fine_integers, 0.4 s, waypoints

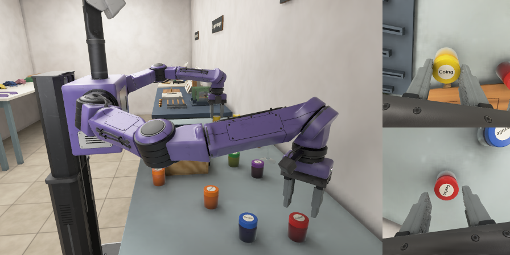R 579 -543 81, 0 0 -100, -68 74 0, 51. L 580 289 81, 0 0 -100, 100 -5 0, 42. Base. Camera 257 -1004 434, 13 94 -30, 99 -14 -1
57867,-54272,8136,11378,-29258,-6,5068,58013,28850,8056,-22718,-21679,13,4247,0,0,0

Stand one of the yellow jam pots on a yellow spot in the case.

57832,-54338,8148,11306,-29335,-21,5068,51768,21810,14074,-22734,-21795,-64,4070,2,0,-15
